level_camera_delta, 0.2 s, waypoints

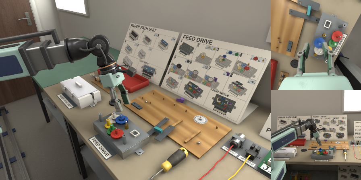R -64 399 592, 27 95 -16, -48 -1 -88, 42. Base. Camera 512, -2 50 87, 100 4 0

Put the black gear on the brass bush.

R469501611502447502526 B500501500
